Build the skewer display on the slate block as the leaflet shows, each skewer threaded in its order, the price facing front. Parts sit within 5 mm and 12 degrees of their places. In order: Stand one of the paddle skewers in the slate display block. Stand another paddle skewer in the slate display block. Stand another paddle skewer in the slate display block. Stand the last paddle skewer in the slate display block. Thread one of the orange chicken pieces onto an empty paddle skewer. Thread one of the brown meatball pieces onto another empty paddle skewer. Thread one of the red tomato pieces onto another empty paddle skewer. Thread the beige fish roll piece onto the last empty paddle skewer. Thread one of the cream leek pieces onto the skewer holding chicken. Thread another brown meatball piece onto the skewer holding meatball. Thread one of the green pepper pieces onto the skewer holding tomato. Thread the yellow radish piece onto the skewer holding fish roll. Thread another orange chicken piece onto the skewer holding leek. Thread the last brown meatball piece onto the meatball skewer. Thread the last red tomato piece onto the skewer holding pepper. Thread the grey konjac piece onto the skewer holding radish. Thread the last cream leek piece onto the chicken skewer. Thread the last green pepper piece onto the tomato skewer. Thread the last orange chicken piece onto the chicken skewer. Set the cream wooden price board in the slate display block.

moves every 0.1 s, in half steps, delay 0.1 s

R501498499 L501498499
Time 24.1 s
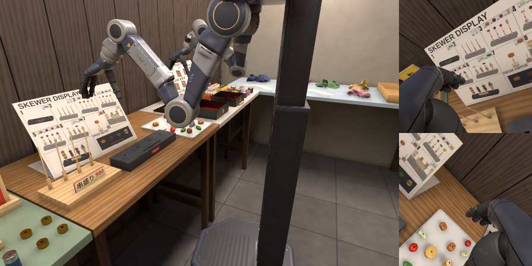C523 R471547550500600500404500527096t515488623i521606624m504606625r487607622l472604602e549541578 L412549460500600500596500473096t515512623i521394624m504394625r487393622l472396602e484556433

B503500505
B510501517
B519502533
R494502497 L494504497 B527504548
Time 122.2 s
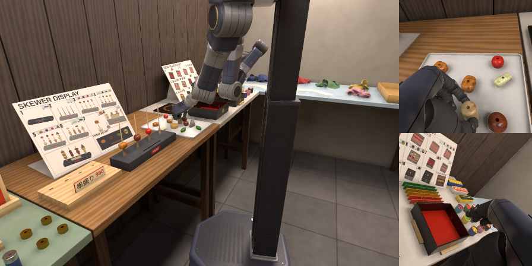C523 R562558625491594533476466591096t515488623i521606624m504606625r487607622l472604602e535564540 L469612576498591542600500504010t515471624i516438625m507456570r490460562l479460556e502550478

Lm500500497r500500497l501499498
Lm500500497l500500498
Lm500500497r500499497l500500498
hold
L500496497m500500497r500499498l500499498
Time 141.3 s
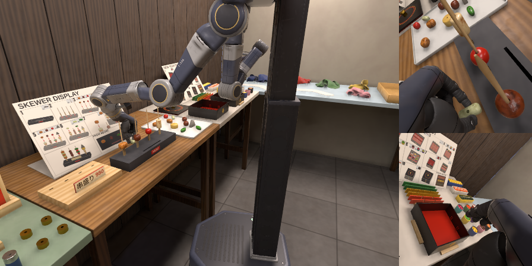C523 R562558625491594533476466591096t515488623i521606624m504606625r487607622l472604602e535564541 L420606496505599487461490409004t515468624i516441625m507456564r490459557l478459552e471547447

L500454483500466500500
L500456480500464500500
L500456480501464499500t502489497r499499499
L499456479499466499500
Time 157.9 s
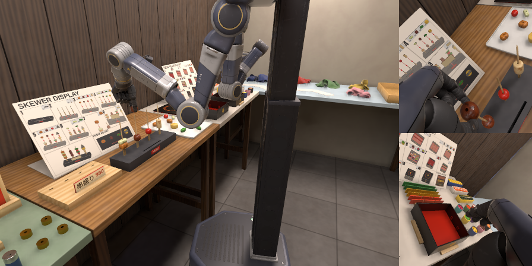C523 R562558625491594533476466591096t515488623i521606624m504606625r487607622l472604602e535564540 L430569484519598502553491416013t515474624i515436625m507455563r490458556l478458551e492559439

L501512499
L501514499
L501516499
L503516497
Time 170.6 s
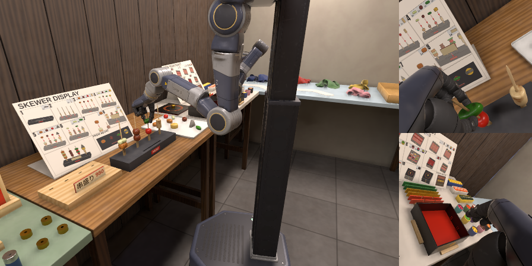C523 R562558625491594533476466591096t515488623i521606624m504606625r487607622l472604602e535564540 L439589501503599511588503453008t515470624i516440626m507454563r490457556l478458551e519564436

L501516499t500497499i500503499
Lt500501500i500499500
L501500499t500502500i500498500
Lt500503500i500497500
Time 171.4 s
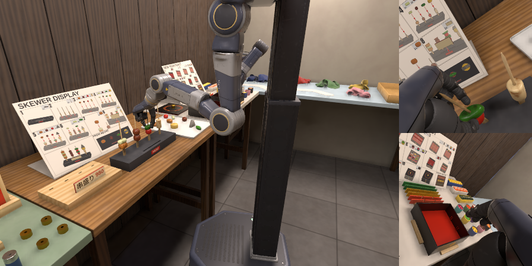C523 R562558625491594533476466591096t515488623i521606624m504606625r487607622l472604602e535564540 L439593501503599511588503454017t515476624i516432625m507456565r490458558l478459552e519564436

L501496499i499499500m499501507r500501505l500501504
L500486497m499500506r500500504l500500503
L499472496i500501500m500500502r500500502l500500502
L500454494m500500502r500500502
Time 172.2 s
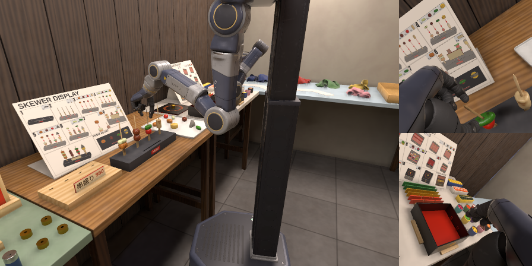C523 R562558625491594533476466591096t515488623i521606624m504606625r487607622l472604602e535564540 L439576500502599512589503454018t515477624i515430626m506457574r490459566l479461559e511564439

L511444517500510497500
L522474543501516496500i500494500e465494510
L533498565503520497500e476494507
L537518575503520497500
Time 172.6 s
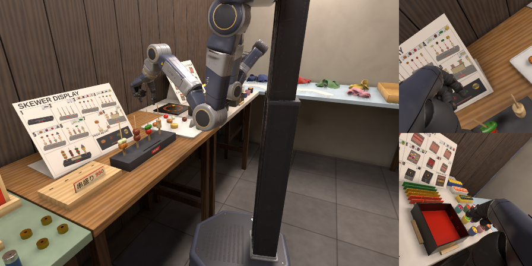C523 R562558625491594533476466591096t515488623i521606624m504606625r487607622l472604602e535564540 L442566507506599512584502446035t515488624i515419626m506456574r490459566l479461559e504562442

L539532582503520497500
L537540584504518496500
L535544584504518496500
L527546582503518497500
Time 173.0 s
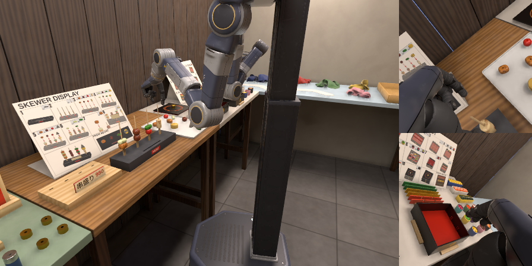C523 R562558625491594533476466591096t515488623i521606624m504606625r487607622l472604602e535564540 L450574525510599512575500434036t515488624i515419626m506456574r490459566l479461559e501561445

L526550581503518497500
L523552581503518497500
L523556581506518497500
L520560575506518497500
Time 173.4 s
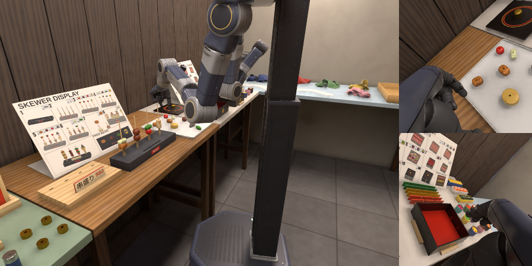C523 R562558625491594533476466591096t515488623i521606624m504606625r487607622l472604602e535564540 L455583541514598512567499426036t515488624i515419626m506456574r490459566l479461559e497560449

L518566567504518499500
L514568551504516499500
L510566533504512499500
L504550513
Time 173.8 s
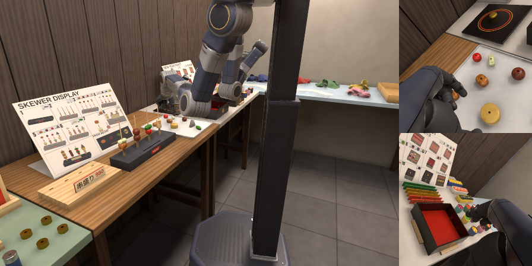C523 R562558625491594533476466591096t515488623i521606624m504606625r487607622l472604602e535564540 L459600557518598511555499417036t515488624i515419626m506456575r490459566l479461559e492556457

L501532501503502500500
L500516497
hold
hold
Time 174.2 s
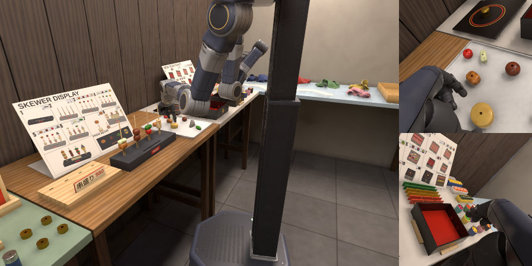C523 R562558625491594533476466591096t515488623i521606624m504606625r487607622l472604602e535564540 L460606558519597512554500416036t515488624i515419626m506456575r490459566l479461559e493556457

hold
L504504499
L508512503
L513522504
L514526506
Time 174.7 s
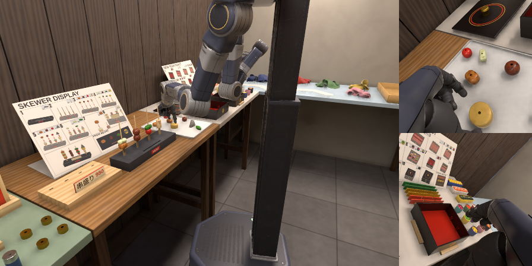C523 R562558625491594533476466591096t515488623i521606624m504606625r487607622l472604602e535564540 L461608559519597512554500416036t515488624i515419626m506456575r490459566l479461559e493556458

L511528503
L504526501t500495500i500504500
L501520499t500487500i500512500
L501516499i500512500
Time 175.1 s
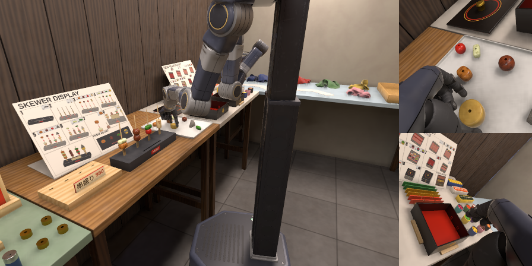C523 R562558625491594533476466591096t515488623i521606624m504606625r487607622l472604602e535564540 L462614560519597512554500416032t515486624i515421626m506456575r490459566l479461559e493556458

Lt500497500i500502499
Lt500497500i500504499m500500499r500500499
Lt501493498i501509498m500500497r500500497l500500497
Lt501490498i501512498
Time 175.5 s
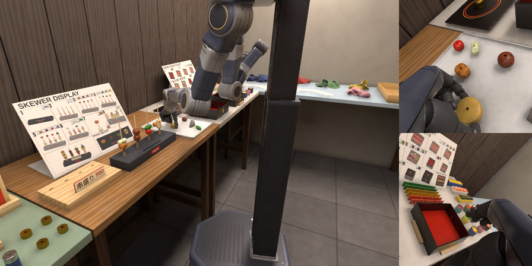C523 R562558625491594533476466591096t515488623i521606624m504606625r487607622l472604602e535564540 L462616560519597512554500416023t515480625i515427625m506456574r490459566l479461559e493556459

Li501510498m500500497r500500497
Lt500489498i501511498m500500497r500500497l501499498
Lm500500497l501499498
Lm500500497r500500497l501499498
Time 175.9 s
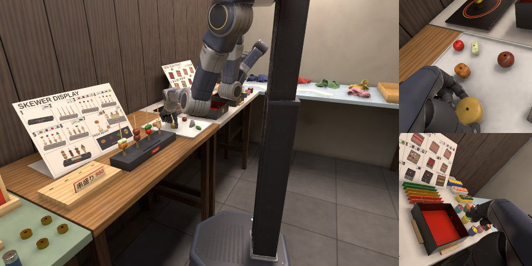C523 R562558625491594533476466591096t515488623i521606624m504606625r487607622l472604602e535564540 L462616560519597512554500416022t515479624i515428625m506456569r490459561l479460555e493556459

Lt501489498m500500497l500500498
Lm500500497r500499497l500500498
hold
Lm500500497r500499497l500499498
hold
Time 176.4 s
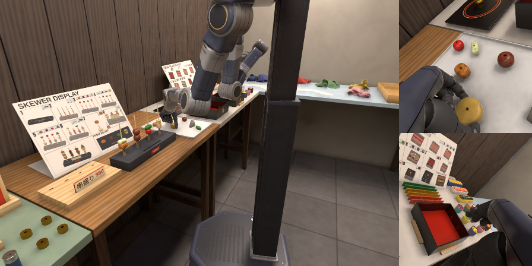C523 R562558625491594533476466591096t515488623i521606624m504606625r487607622l472604602e535564540 L462616560519597512554500416022t515479624i515428625m506456565r490459558l479460553e493556459

L500488497
L500474497m500499499r500499499l500499499
L501456496
L499442490
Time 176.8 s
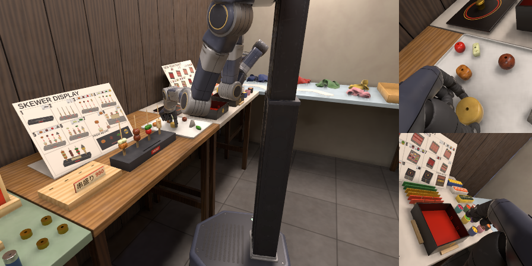C523 R562558625491594533476466591096t515488623i521606624m504606625r487607622l472604602e535564540 L462612560519597512554500416023t515479624i515428625m506455563r490458556l478458551e493557458

L492428477
L485420464
L481418452
L477420442
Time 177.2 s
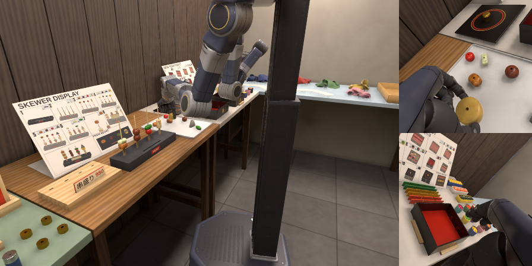C523 R562558625491594533476466591096t515488623i521606624m504606625r487607622l472604602e535564540 L459596555519597513554501416023t515479624i515428625m506455563r490458556l478458551e494558453

L472424437
L472426435
L472428432
L471432430
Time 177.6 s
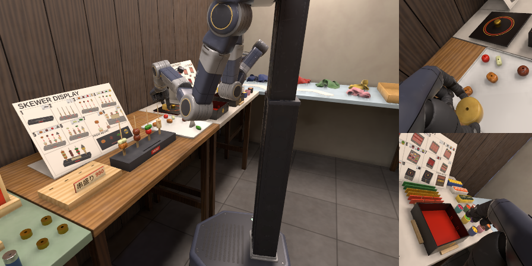C523 R562558625491594533476466591096t515488623i521606624m504606625r487607622l472604602e535564540 L454582543519597513554501416023t515479624i515428625m506455563r490458556l478458551e494559450

L468440425
L465448419
L468464419
L472478426
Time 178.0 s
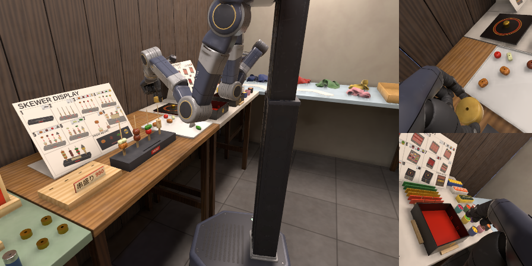C523 R562558625491594533476466591096t515488623i521606624m504606625r487607622l472604602e535564540 L446568525518597513554501416023t515479624i515428625m506455563r490458556l478458551e493559445

L479488445
L488494465
L495496483
hold
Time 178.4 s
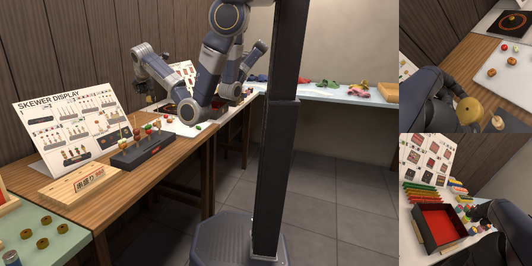C523 R562558625491594533476466591096t515488623i521606624m504606625r487607622l472604602e535564540 L442566514519597513554501416023t515479624i515428625m506455563r490458556l478458551e493559443

hold
hold
hold
L504500501
L508502503
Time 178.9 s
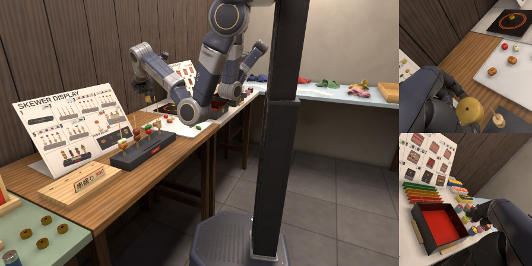C523 R562558625491594533476466591096t515488623i521606624m504606625r487607622l472604602e535564540 L442566515519597512554500416023t515479624i515428625m506455563r490458556l478458551e493559443

L515502507
L521504513
L524506513
L523504512
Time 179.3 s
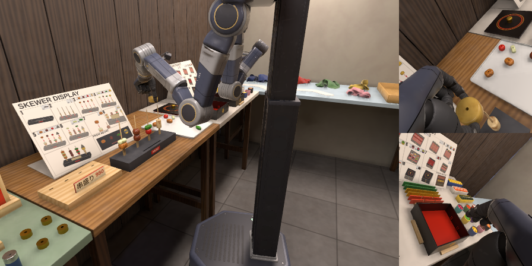C523 R562558625491594533476466591096t515488623i521606624m504606625r487607622l472604602e535564540 L445567517519597512554500416023t515479624i515428625m506455563r490458556l478458551e494559443

L517502509
L511502506
L507504501
L503506500
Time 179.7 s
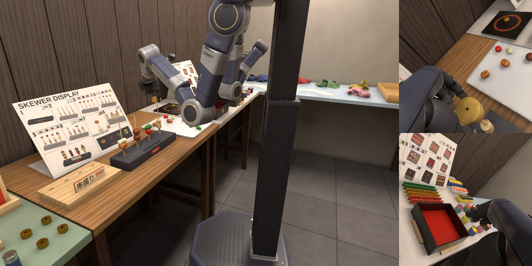C523 R562558625491594533476466591096t515488623i521606624m504606625r487607622l472604602e535564540 L448568519519597512554500416023t515479624i515428625m506455563r490458556l478458551e496560443

L501510499
L503510497
L503510497
L500512497
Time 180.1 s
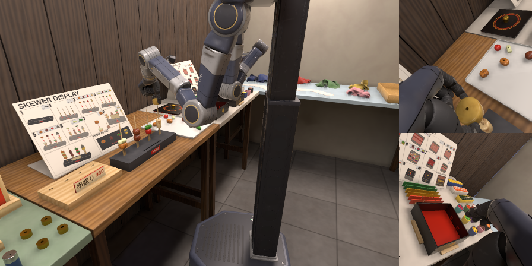C523 R562558625491594533476466591096t515488623i521606624m504606625r487607622l472604602e535564540 L448570519519597512554500416023t515479624i515428625m506455563r490458556l478458551e497560443

L500516497
L501518499
L503518497
L503520497
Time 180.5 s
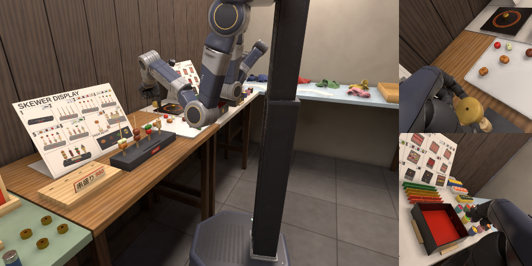C523 R562558625491594533476466591096t515488623i521606624m504606625r487607622l472604602e535564540 L448574519519597512554500416023t515479624i515428625m506455563r490458556l478458551e499561442

L503530497
L504540496
L506544497
L504542499
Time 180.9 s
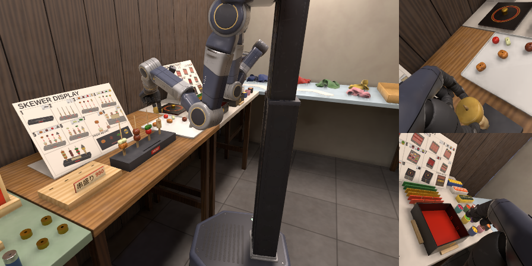C523 R562558625491594533476466591096t515488623i521606624m504606625r487607622l472604602e535564540 L449582519519597512554500416023t515479624i515428625m506455563r490458556l478458551e503562441

L503536497
L503524497t500492499i501508499
L503512497t500497500i500503500
L503504497t500501500i500499500
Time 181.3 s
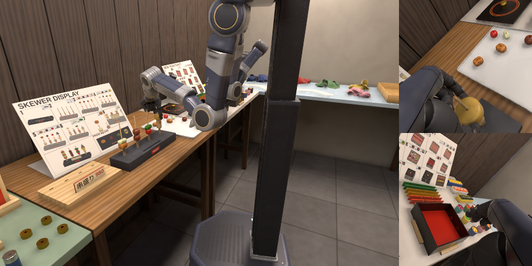C523 R562558625491594533476466591096t515488623i521606624m504606625r487607622l472604602e535564540 L449588519519597512554500416023t515480624i515428625m506455563r490458556l478458551e506563440

Lt500502500i500498500
Lt500503500i500497500
Lt500504500i500496500
Lt500505500i500494500m500501505r500500503l500502503
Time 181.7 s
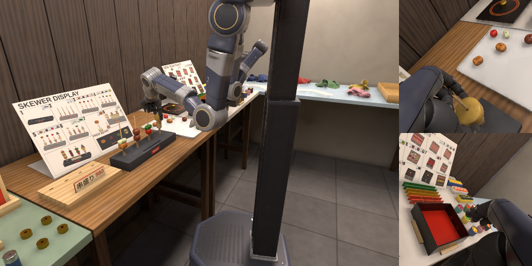C523 R562558625491594533476466591096t515488623i521606624m504606625r487607622l472604602e535564540 L449589519519597512554500416028t515483624i515424625m506455563r490458556l478458551e506563440

Lm500501506r500501504l500501503
Lm500500506r500502507l501502505
Lm500500506r500500504l501501503
Lm500500505r500500504l500500502
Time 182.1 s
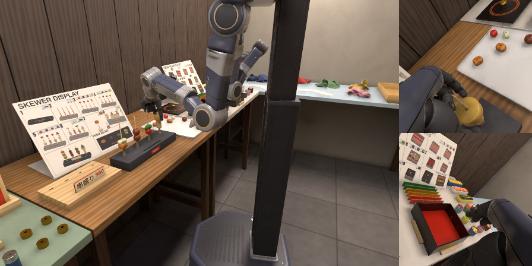C523 R562558625491594533476466591096t515488623i521606624m504606625r487607622l472604602e535564540 L449589519519597512554500416034t515486624i515420625m506456569r490459562l478460555e506563440

L500490497r500500502l500500502
L499478496m500500502r500500502
L497458497r500500502l500500502
L499438496r500501501
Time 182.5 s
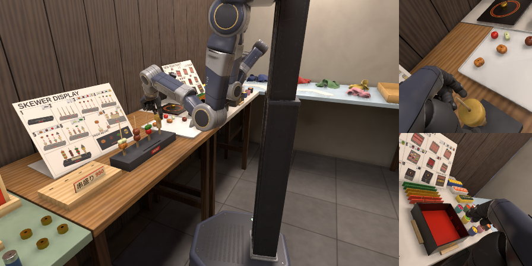C523 R562558625491594533476466591096t515488623i521606624m504606625r487607622l472604602e535564540 L448584518519597513554501416034t515487624i515420625m506456574r490459565l478460558e504562440

L500424497r500501501
L499420499t500499500i500501500l501501501
L494438514499498501500t500495500i500505500
L488466537499494501500
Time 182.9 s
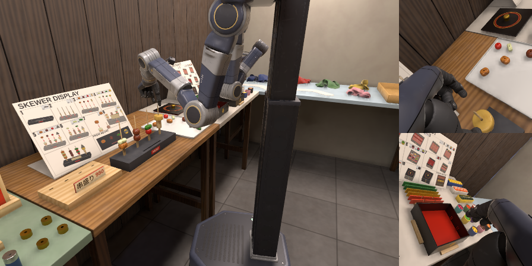C523 R562558625491594533476466591096t515488623i521606624m504606625r487607622l472604602e535564540 L447568519518598512554501416032t515485624i515421625m506456574r490460566l479461559e496560444

L482500562499492501500t500496500i500505500
L477528579499492501500t501496500i501505500m500500499
L475546586499492501500t500499500i500501500m500501500
L477554585499492504500t500497499i500504499
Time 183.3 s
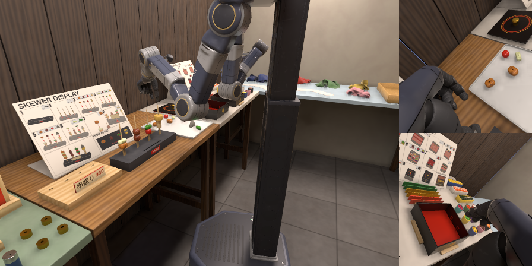C523 R562558625491594533476466591096t515488623i521606624m504606625r487607622l472604602e535564540 L442573536517598512559499419024t515480624i515427626m506456574r490460566l479461559e488556451

L477560582499492504500t500501500i500499500m500500501
L478564580500492503500t500501500
L478568578500492503500
L479572573501492504500
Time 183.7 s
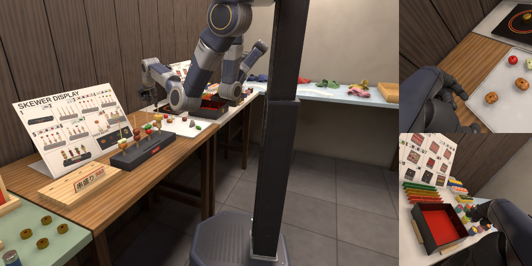C523 R562558625491594533476466591096t515488623i521606624m504606625r487607622l472604602e535564540 L437587554515598511564498423025t515481624i515426626m506457575r490460566l479461559e483551461

L481576561501494504500
L487580544500494503500
L493568524500494503500
L499548507
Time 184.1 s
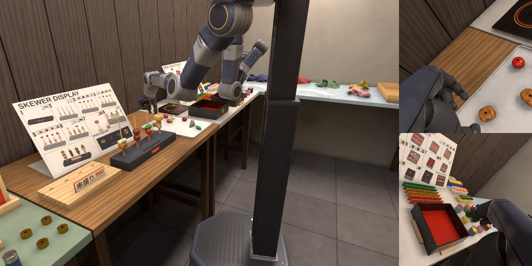C523 R562558625491594533476466591096t515488623i521606624m504606625r487607622l472604602e535564540 L434603564514598511567499426025t515481624i515426626m506457575r490460566l479461559e482545471

L501526499
L501510496
hold
hold
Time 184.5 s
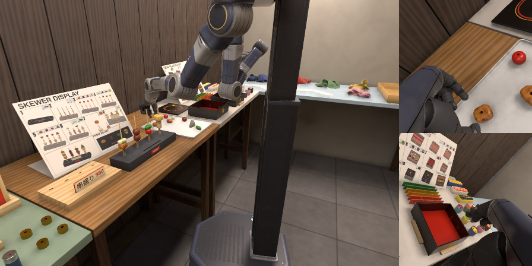C523 R562558625491594533476466591096t515488623i521606624m504606625r487607622l472604602e535564540 L434606565513599511567499426025t515481624i515426626m506457575r490460566l479461559e482545471

L501500499
L504506501
L507512504
L510520507
